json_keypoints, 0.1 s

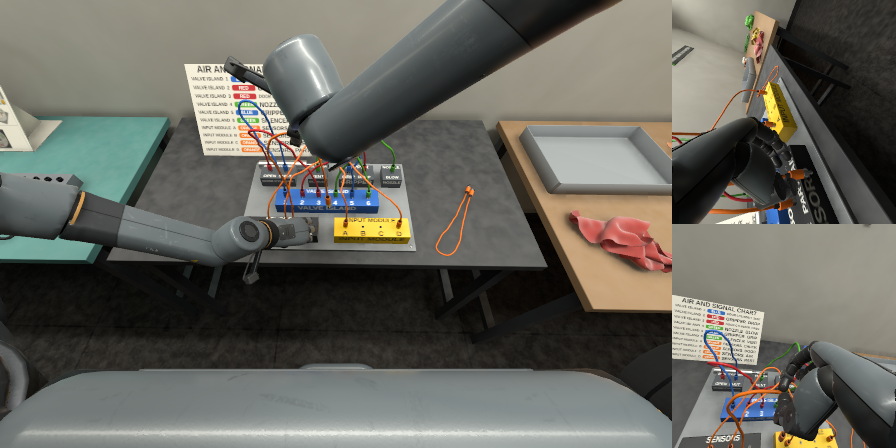R 536 65 380, 15 31 -94, 91 -42 1, 0, tips 17 35 108, 24 50 109, 6 45 64, -14 42 56. L 482 111 92, 53 14 -84, -19 98 4, 24, tips 17 -26 123, 25 -67 125, 6 -68 124, -14 -68 121. Base. Head 0 57. Camera 120 0 715, 54 0 -84, 0 -100 0
{"right": {"points": [518.3, 27.7, 492.7, 527.4, 69.4, 380.2, 545.5, 61.0, 380.3], "thumb": [17.4, 35.1, 108.1], "index": [24.2, 50.3, 109.3], "middle": [5.6, 44.8, 63.6], "ring": [-13.5, 42.5, 56.3]}, "left": {"points": [419.1, 94.5, 193.0, 477.8, 132.7, 93.1, 486.5, 89.1, 91.4], "thumb": [16.9, -26.5, 123.1], "index": [25.4, -67.2, 124.5], "middle": [5.6, -67.7, 124.2], "ring": [-14.4, -67.7, 120.9]}, "base": [0.0, 0.0, 0.000], "head": [-0.001, 0.999]}

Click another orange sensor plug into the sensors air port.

{"right": {"points": [518.3, 27.7, 492.8, 527.3, 69.4, 380.3, 545.5, 60.9, 380.4], "thumb": [18.4, 42.8, 104.7], "index": [24.2, 43.9, 105.3], "ring": [-13.4, 42.5, 56.2]}, "left": {"points": [419.0, 94.4, 193.0, 477.8, 132.5, 93.1, 486.4, 89.1, 91.5], "thumb": [16.9, -27.1, 123.1], "index": [25.0, -66.8, 124.6], "middle": [5.6, -67.8, 124.2], "ring": [-14.8, -67.6, 120.9]}}
